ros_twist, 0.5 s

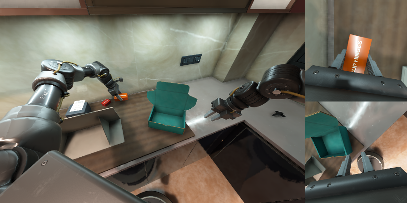R 561 -120 191, 12 35 -93, 11 -93 -34, 30. L 639 521 76, 24 -26 -94, -84 -53 -7, 55. Base. Head 22 42. Camera 129 32 613, 69 28 -67, 37 -93 0

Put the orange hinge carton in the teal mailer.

right_twist: {linear: {x: 0.000, y: 0.000, z: 0.000}, angular: {x: 0.00, y: 0.00, z: 0.00}}
right_gripper: {position: 0.030}
left_twist: {linear: {x: -0.096, y: -0.173, z: 0.103}, angular: {x: -0.34, y: 0.10, z: 0.43}}
left_gripper: {position: 0.052}
cmd_vel: {linear: {x: 0.000, y: 0.000}, angular: {z: 0.000}}
head: {pan: 0.00, tilt: 0.00}
